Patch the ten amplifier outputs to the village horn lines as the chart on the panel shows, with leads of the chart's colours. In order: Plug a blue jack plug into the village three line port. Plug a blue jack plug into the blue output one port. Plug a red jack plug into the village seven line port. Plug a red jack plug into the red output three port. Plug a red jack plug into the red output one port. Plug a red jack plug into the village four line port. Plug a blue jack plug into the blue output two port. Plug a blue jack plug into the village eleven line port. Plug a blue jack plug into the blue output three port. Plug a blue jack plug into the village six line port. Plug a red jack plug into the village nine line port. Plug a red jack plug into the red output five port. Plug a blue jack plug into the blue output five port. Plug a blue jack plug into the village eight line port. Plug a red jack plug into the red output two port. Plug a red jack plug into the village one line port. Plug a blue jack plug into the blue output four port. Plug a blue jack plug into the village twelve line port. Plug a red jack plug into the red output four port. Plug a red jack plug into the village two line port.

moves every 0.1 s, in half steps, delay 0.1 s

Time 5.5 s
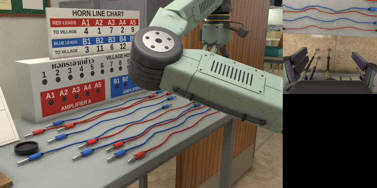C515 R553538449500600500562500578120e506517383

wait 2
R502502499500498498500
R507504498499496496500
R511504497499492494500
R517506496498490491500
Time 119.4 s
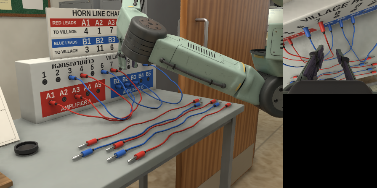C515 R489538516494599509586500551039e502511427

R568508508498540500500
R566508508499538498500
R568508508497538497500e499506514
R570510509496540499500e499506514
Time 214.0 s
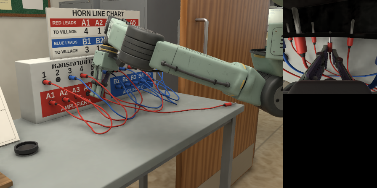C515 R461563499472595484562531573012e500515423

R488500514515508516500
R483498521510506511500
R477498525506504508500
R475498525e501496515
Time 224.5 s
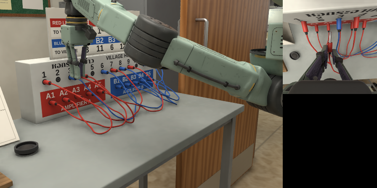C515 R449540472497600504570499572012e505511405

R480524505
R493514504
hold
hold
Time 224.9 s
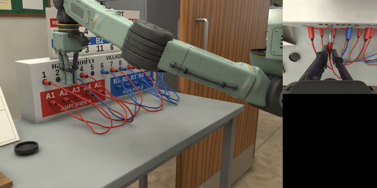C515 R443544473496600504565500576012e503513407

hold
R494498507500498500500
R488498516500496500500
R485498519501498504500
R483500519504500507500
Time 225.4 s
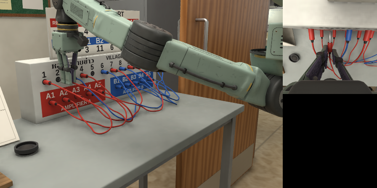C515 R442544474496600504564499577012e503513409

R479500520506500508500
R476500521507500506500
R475500525505500505500
R475498525
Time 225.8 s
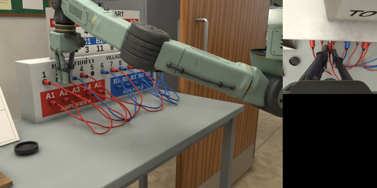C515 R438544477493600506563500577012e502514412

R481500520
R489500512503502505500
hold
hold
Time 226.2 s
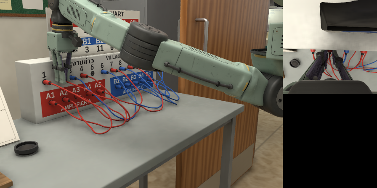C515 R436544479492600506563500577012e501514416

R497500505e505496487
R502500500505500505510e503494480
R504500501e502496482
hold
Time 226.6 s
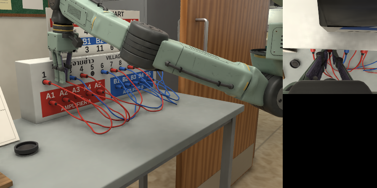C515 R436544480491599507564500577014e502513414

hold
R503496497500500500500
R514480491
R533464481501500502540
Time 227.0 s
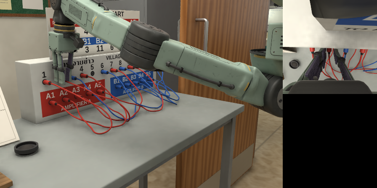C515 R437544479490599508564500577022e502513413

R562454474506500508540
R584458467510502511540e534480401
R599464466512502511540e545484391
R606468468511502513540e548490396
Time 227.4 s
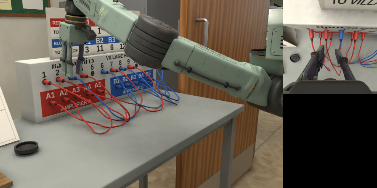C515 R448536475485598511564501577038e506510400

R608472471511502513540e547498407
R604474470512502511540e549500417
R589478472510502509540e543504432
R573482479509502506540e535506449
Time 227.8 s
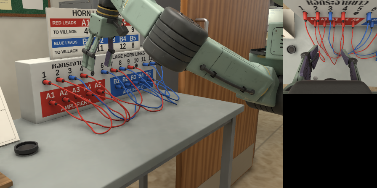C515 R469530469475595519565501576073e517508380

R551488486505502503538e523506466
R533492492504502501500e515502479
R515496496e506500491
hold
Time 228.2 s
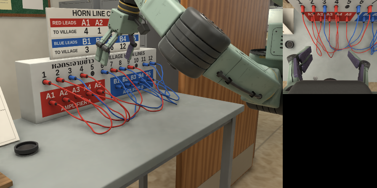C515 R481527465471593524565501576108e523509372

hold
R498500500500500500500
R500500500
R500500500
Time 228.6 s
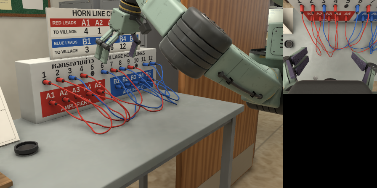C515 R482527465471593525566500576120e523509372

hold
hold
hold
hold
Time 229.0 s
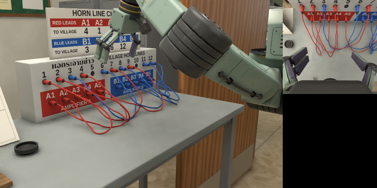C515 R482527465471593525565500576120e523509372

hold
hold
hold
hold
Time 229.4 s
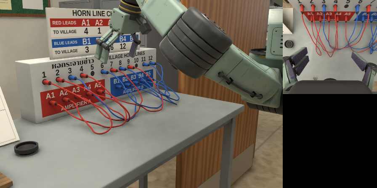C515 R482527465471593525566500576120e523509372

done
